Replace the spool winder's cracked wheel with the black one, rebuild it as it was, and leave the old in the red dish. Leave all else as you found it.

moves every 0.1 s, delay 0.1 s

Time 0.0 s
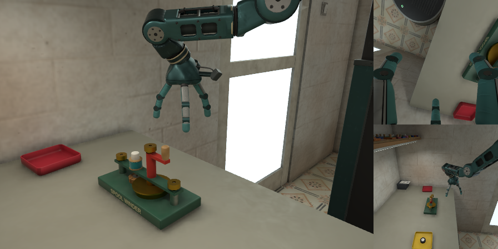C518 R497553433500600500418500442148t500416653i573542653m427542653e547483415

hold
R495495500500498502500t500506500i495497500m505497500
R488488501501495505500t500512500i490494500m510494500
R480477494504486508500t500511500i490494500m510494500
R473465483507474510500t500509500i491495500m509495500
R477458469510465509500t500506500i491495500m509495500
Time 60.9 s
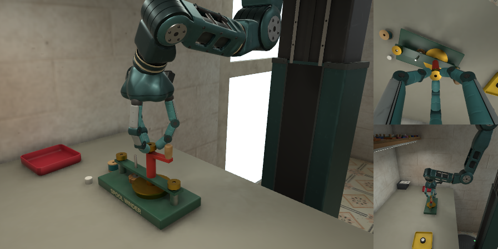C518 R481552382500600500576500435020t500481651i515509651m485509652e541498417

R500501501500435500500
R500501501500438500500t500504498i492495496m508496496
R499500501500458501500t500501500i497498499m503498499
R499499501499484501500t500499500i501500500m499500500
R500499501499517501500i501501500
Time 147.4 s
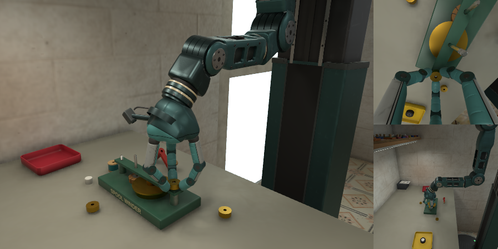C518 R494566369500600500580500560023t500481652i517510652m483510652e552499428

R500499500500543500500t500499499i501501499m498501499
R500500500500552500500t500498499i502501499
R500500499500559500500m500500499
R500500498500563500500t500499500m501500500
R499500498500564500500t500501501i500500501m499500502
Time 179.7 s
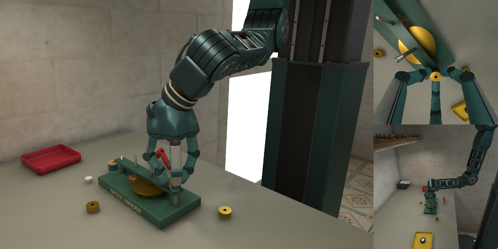C518 R494566369501600501600499497020t500481652i516509652m484509652e547499422

R500500500499446501500
R500500500499452500500i490494495m509494495
R500499500499465500500t500504498i495497498m505497498
R500498500t500499500i500500501m500500501
R500499500500507500500i501500500m499500500
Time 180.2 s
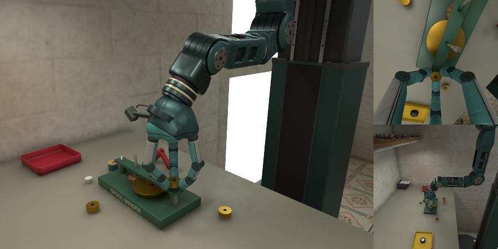C518 R494565369500600500579500562022t500481652i517510653m484509653e552499428

R500499500500528500500t500498500i501501500m499501500
R500500500500541500500t500498500i502501499m498501499
R500500500500550500500t500497499i503502499m497502499
R500500499500558500500t500497500
R499499499500563501500t500498500i502501500
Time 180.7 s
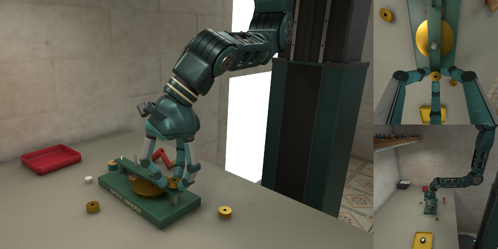C518 R494565370501600500600499505028t500477652i519511652m481511652e548499423

R499499499501564501500t500501501i500500501m500500501
R500500499501563500500t500504501i497498501m503498501
R500500499500562499500t500505500
R500501500500544499500t500506500i495497500m505497500
R500501500501518499500t500506500i495497500m505497500
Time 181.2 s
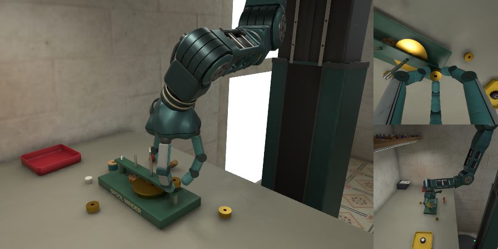C518 R494565369499600499547500412023t500481653i518510653m483510653e538496408

R501502500501484499500t500503498i497498498m503498498
R501501500500456499500t500505497i493496496m507496496
R501501500499440500500t500509495i489493493m511494493
R500500500499436500500t500508496i491495495m509495495
R500500499499436500500t500507497i493496497m507496497
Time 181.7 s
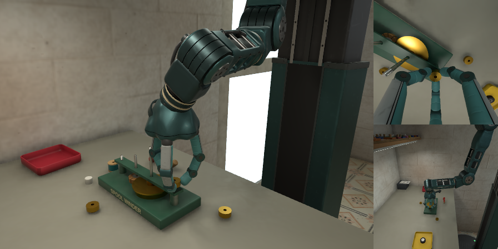C518 R494566369501600500592499461020t500481652i516509652m484509652e544498418

R501500500500436501500t500508497i492496497m508495496
R500500501499442501500t500508497i491494496m509495496
R500500500499449501500i492495496m508495496
R501500499499456500500t500509496i492495496m510494495
R500499500499472500500i491494495m510494495
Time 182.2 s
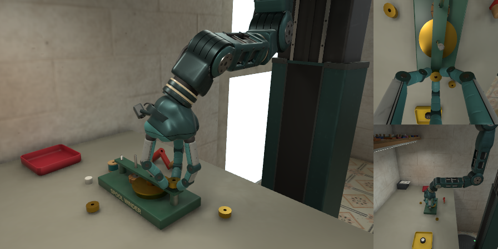C518 R494566369500600501584500554020t500482652i516509652m484509652e551499428

R499497500499489500500i490494495
R499496500
R499496499
hold
R500496499
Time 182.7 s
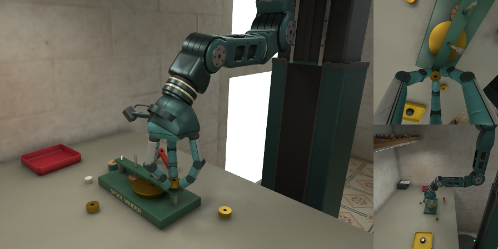C518 R494565369500600500579500562020t500481652i516509652m484509652e552499428

R500498500
hold
Rt500507497i495496497m506496497
Ri495496497m506496497
Ri494496497m506495497
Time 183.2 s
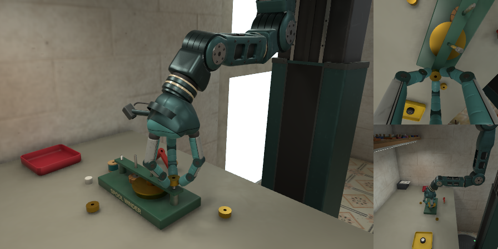C518 R494564369500600500579500562021t500481652i516509652m484509652e552499428

Ri494496497m506495497
R500499500i494496497m506495497
R500493500i494496497m506495497
R499485500i494496497m506495497
R497479497i495496497m506495497
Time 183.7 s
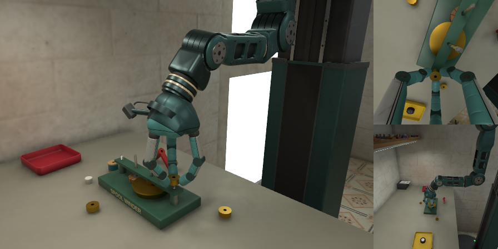C518 R494563369500600500579500562021t500481653i516509652m484509652e552499429

R494479493500502500500i495496497m506495497
R486489485500505500500i495495498m506495497
R477504477500508500500i495495498m505495497
R470518469501510500500i495495498m505495497
R468527466500511500500t500508497i493495497m507494497
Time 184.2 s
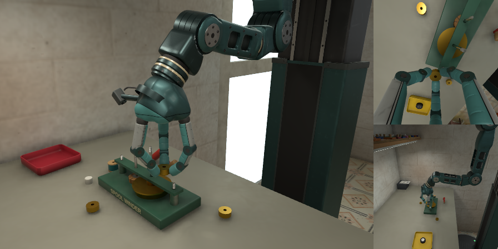C518 R485560360500600500585500553021t500481653i516509652m484509652e543498419

R471532469500510500500t500509496i492494496m508493496
R477533476500508500500t500510495i491493495m509493495
R486529485i492493495m508493495
R493521493499502501500i492493495m508493495
R498512499i492493496m508493496
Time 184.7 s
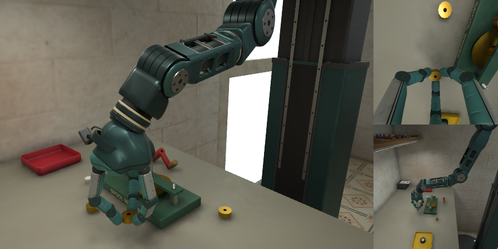C518 R475574350501600501590499544020t500481652i515509652m484509652e531493404

Ri492494496m508493496
Rt500507497i496496498m505495498
Ri496495497m505495497
Ri496495497m505494497
Ri495495497m505494497
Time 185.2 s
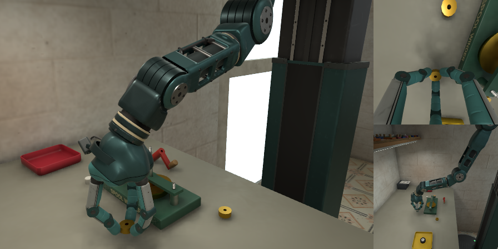C518 R475576350500600500590500543021t500481652i516509652m484509652e531493404

Ri495495498m505494497
Ri495495498m505494497
R500501500i495495498m505494497
R500506500i495495497m505494497
R500512500t500508497i495495497m505494497
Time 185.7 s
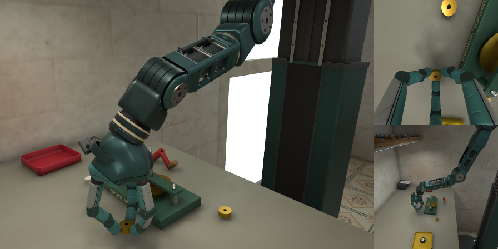C518 R475576350500600500590500543021t500481652i516509652m484509652e530493403

R500514500i495495497m505494497
R500511500t500506498i497496498m504496498
R500506500t500502499i499499499m501499499
Rt500499500i501500500m499500500
Ri501501500m499501500
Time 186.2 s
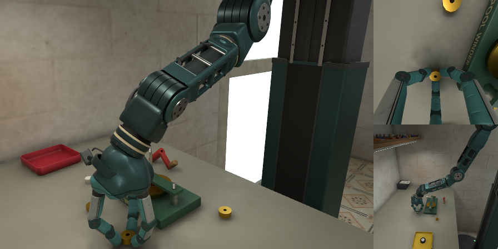C518 R475581350500600500590500543022t500481653i516509652m484509652e529492402

Rt500498499i502501500m498501500
Rt500498499i502501500m498501500
Rt500497500i503502500m497502500
hold
hold
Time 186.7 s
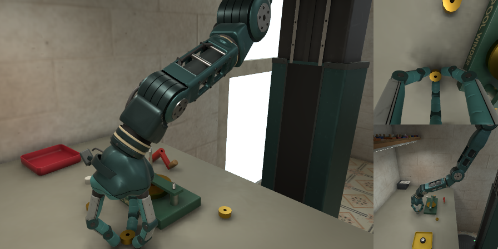C518 R475581350500600500590500543030t500477652i520511652m480512652e529492402

R500492500t500499500
R500481500i501501500
R500466500
R501456501
R501453504500502500500m499500500
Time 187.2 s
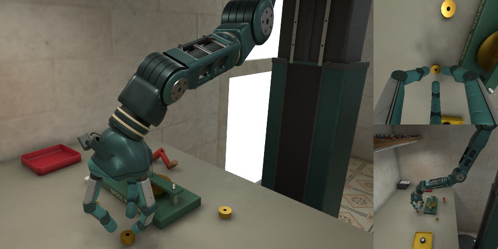C518 R475569350500600499590501543032t500476652i521512652m480512652e532494406

R501457510501506500500t500497500i503501500m497502500
R500466519501511499500t500492500i506504500m493504500
R501475527500516499500
R501482531500518500500
R501486532501519500500
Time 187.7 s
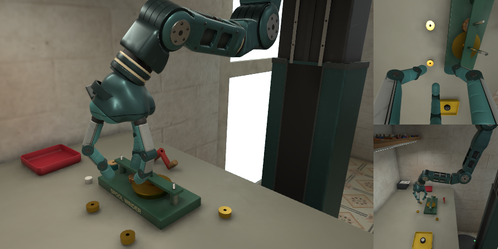C518 R475552362500600499598501520046t500468652i527515652m473516652e537497413

R501489531501518500500
R501490531501518500500
R501493531500518500500
R501495531500519500500
R501501531501518499500
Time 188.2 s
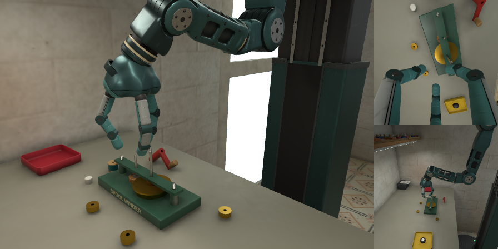C518 R476548376499600499600500491047t500468652i527516652m473516652e542498419

R501508528501516499500
R500521518501511500500
R500532508
R500532502500501500500
R501524500
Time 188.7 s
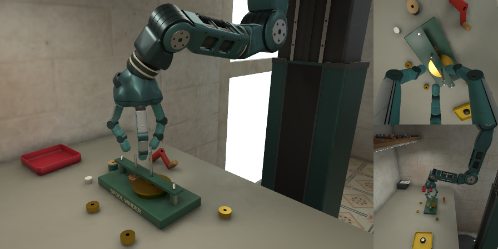C518 R476560384500600500597500474047t500468652i527516652m473516652e544498421

R500513500
R500505500
hold
hold
hold
R500508500
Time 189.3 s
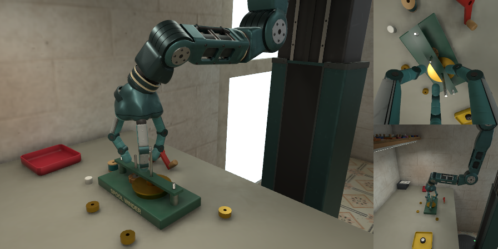C518 R476562384500600500597500474047t500468652i527516652m473516652e544498421

R500517500
R500521500
R500520500
R500513500
hold
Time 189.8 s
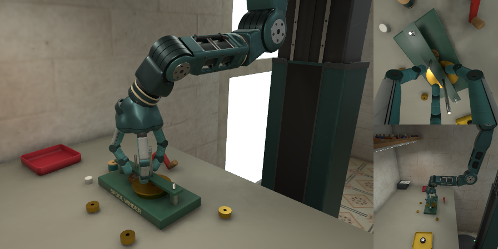C518 R476571384500600500597500475047t500468652i527516652m473516652e543498421

hold
Rt500503500i498499500m502499500
Rt500505500i496498500m504498500
hold
Rt500505500i496498500m504498500
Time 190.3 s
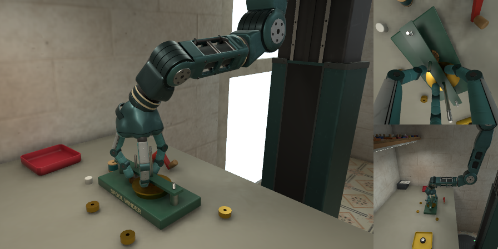C518 R476571384500600500597500475040t500472652i524514652m475514652e543498421

Rt500505500i496498500m504498500
Ri496498500m504498500
Rt500501499i497498499m502499499
Rt500504498i493496497m506497497
Rt500505497i491495495m507496496
Rt500507498i490494496m508496497
hold
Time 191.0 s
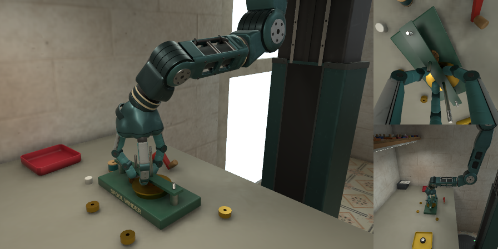C518 R476571384500600500597500475029t500479651i522513652m482511651e543498421

hold
Ri488493495
R500499500
R500496500t500504498i489493495m506496497
R500491500
R500484500t500505498i488493495m507496497
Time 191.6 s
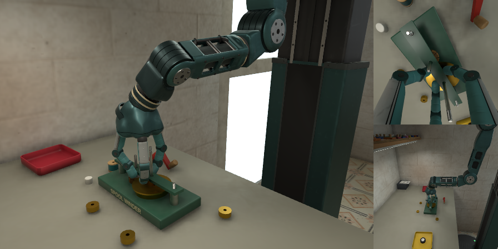C518 R476570384500600500597500475028t500479651i522513652m482510651e543498421

R501478500
R501470500t500505498i487493495m507496497
R500464500t500505498i487492494m507496497
R500461500
R499463500
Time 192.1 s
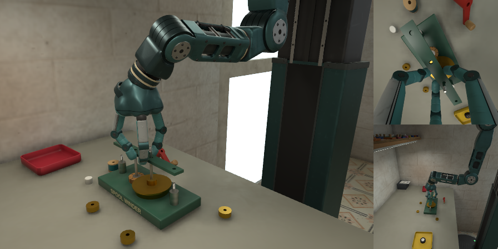C518 R476556384500600500597500475027t500481651i523513653m483510650e544498422

R497470495
R494481489
R488501478
R482520469
R479534463t500504499i486492494m507496497
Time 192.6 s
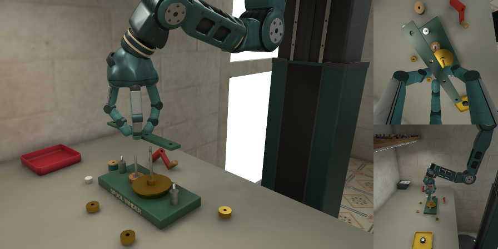C518 R473548378500600500597500475023t500483650i522513652m485509650e538497415

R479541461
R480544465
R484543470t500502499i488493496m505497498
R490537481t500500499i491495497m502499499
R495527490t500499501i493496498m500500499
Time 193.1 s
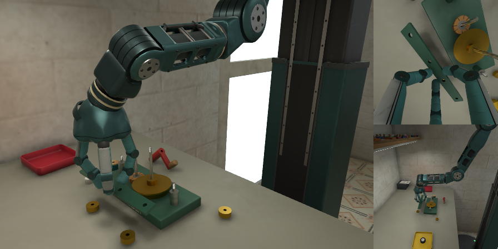C518 R463570360501600500597499475023t500483650i522513652m485509651e523490400

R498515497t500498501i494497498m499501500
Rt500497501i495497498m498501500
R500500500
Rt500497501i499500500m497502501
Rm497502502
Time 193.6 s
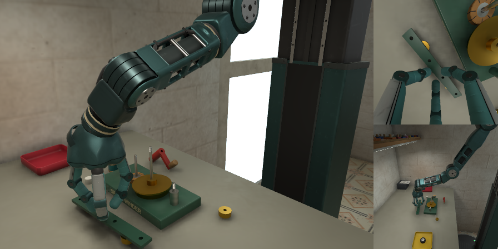C518 R462574359500600500597500475024t500480651i518510651m483510651e521488397

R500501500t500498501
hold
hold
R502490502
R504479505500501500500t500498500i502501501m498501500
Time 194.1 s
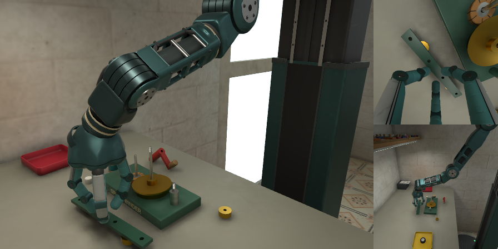C518 R462573359500600500597500474029t500478652i519511652m480511653e522489398

R510468512
R517461520500502500500t500498500
R524457528500503500500i501501500
R528455533501503500500
R530460535501503499500
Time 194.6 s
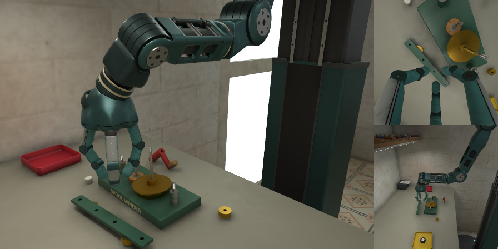C518 R470556368499600499596500471033t500475652i521512653m478512653e535496412

R528468533501503499500
R522486526500503499500
R514505517
R507526509
R502541503501500500500
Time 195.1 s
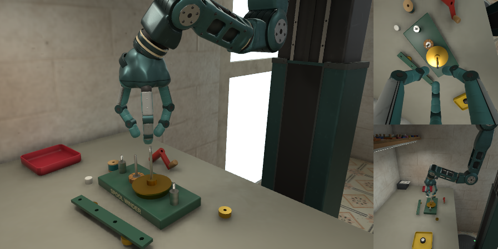C518 R481550382500600499595500467033t500475652i521512653m478512653e545498422

R500541500
R500532499
R500517500
R500507500
hold
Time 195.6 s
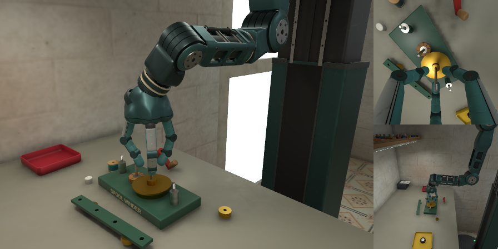C518 R481563382500600500595500467033t500475652i521512653m478512653e545498422

hold
hold
hold
R500508500
R500516500
R500521501
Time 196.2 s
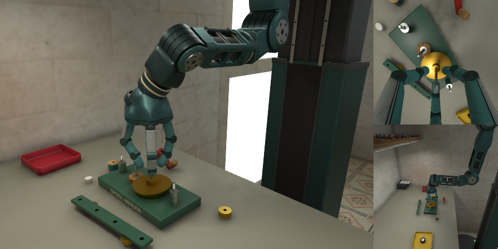C518 R481566382500600500595500467033t500475652i521512653m478512653e545498421

R500520500
R500513500
hold
hold
Rt500503500i498499500m502499500
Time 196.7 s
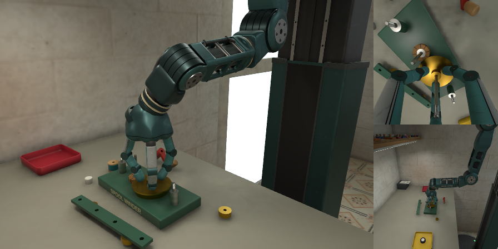C518 R481571382500600500595500467033t500475652i521512652m479512652e544498420

Rt500508500i493496500m507496500
Rt500504499i494497498m506497498
Rt500514493i481489490m519489490
Rt500523487i471483480m529483480
Rt500522488i472484481m527484481
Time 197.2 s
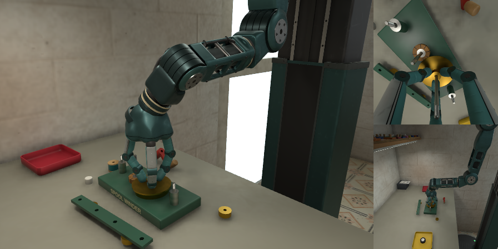C518 R481572382500600500595500467016t500484650i514508650m487508650e544498420

Rt500519490i475486483m524486483
Rt500522488i473484481m526485481
Ri472484480
Rt500523487i472484479m527484480
hold
R500499500
R500491500
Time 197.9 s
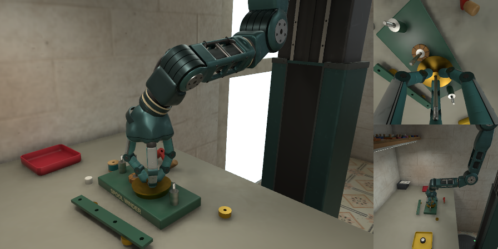C518 R481572382500600500595500467015t500484650i513508650m487507650e544498421

R499482500
R499470500
R499464500
R499457500
R499458500
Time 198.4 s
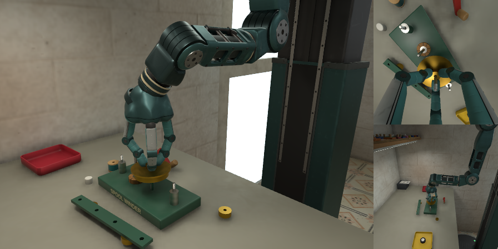C518 R481556382500600500595500467014t500484651i513508650m487507650e545498422

R499459500
R501463499
R506470492500497500500
R514481483500492500500
R524497472500487500500
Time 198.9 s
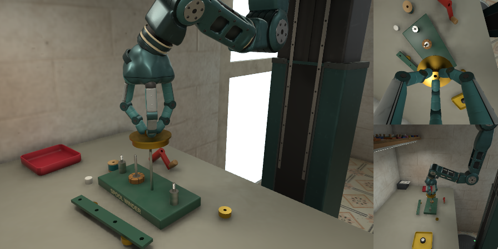C518 R484543379500600500596500472014t500483651i513508650m488507650e545498421

R531509465500484500500
R535519460500483499500
R534523460500482499500
R532530462500483500500
R528535467499485500500
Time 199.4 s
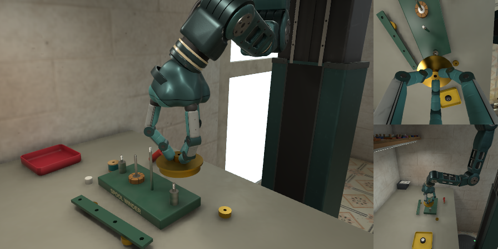C518 R500553359500600501600500501014t500483651i513508650m488507650e546498419

R519540478499490500500
R509540490t500524486i473483480m526484480
R502533498499499500500i473483480m526483480
R500523501i473483480m526483480
R500511501i473483479m526483480
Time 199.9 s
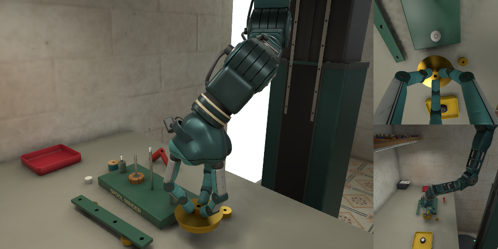C518 R505572354500600500599500511014t500483651i513508650m488507650e546498415

R500503501i473483479m526483480
Ri473483479m526483480
R500498500i473483479m526483480
Ri473483479m526483480
Ri473483479m526483480
Ri474482479m526483480
Ri474482479m526483480
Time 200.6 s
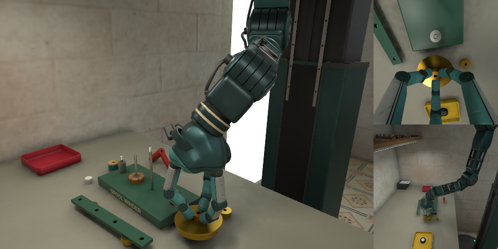C518 R505573353500600500599500511014t500483651i513508650m488507650e546498415

R500499500i474482479m526483479
R501504500i474482479m525483479
R501509500i474482479m525483479
R501511501i474482479m525483480
R500511500t500519490i479486486m520486486
R500506500t500507497i493495496m507495496
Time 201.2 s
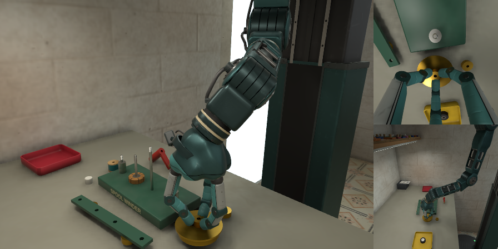C518 R505577354500600500599500511014t500483651i513508650m488507650e545498414

Rt500499500i501500500m499500500
Rt500499500
R500499501t500498500i501501500m499501500
Rt500498500i501501500m499501500
Rm499501499
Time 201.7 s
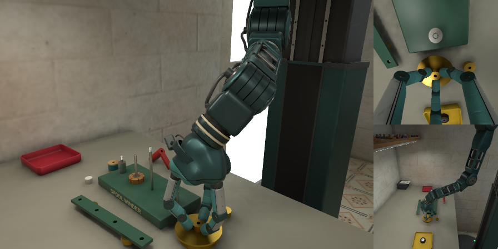C518 R505577353500600500599501511021t500480651i516509651m485509651e545498414

hold
Rt500500499
Rt500499500i502501500m498501501
Rt500498501i503502501m497502502
R501499500i504502501m496502502
R501491500t500498501
R500481501m498501501
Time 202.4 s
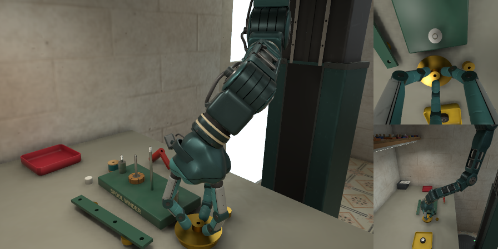C518 R505575353499600500599501510028t500477652i519511652m481511652e545498414

R496469505500502499500
R491462510500505499500t500496500i503502500m497502500
R480462522500510500500t500492500i507504500m492504500
R470466533501515500500t500492500
R464472540501518500500
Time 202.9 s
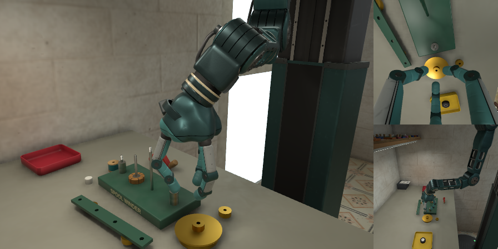C518 R496557364500600500600500494043t500470652i525515652m474515652e547498420

R463476541500519500500
R462478542500519500500
R462480542501519500500
R463484540501519501500
R465490537501518501500
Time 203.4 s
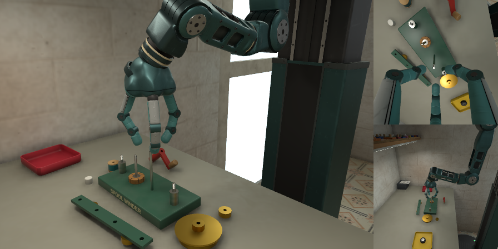C518 R477547385500600499592500461046t500468652i527515652m473516652e544498421

R473503528501513500500
R483518518501508500500
R493535508
R498543503
R501539500
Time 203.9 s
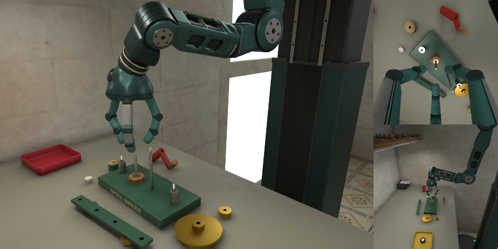C518 R471559392501600500588499452046t500468652i527515652m473516652e541498420

R500528499
R500514499
R500505500
hold
hold
